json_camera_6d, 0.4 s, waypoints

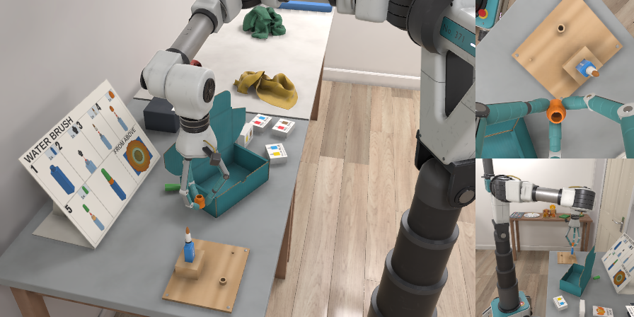R -84 96 1087, 1 80 60, -100 2 -2, 17, tips 0 -13 198, 14 8 199, -13 8 199. Base. Camera 893, 0 -80 -60
{"arm": {"position": [-0.084, 0.096, 1.087], "rotation": [0.030, 0.599, -0.800, -1.000, 0.023, -0.020], "gripper": 0.017, "thumb": [0.000, -0.013, 0.198], "index": [0.014, 0.008, 0.199], "middle": [-0.013, 0.008, 0.199]}, "base": [0.000, 0.000, 0.000]}

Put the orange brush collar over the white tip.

{"arm": {"position": [-0.102, 0.110, 1.044], "rotation": [0.379, 0.549, -0.745, -0.925, 0.229, -0.302], "gripper": 0.002, "thumb": [0.000, 0.005, 0.192], "index": [-0.012, -0.007, 0.187], "middle": [0.013, -0.007, 0.187]}, "base": [0.000, 0.000, 0.000]}
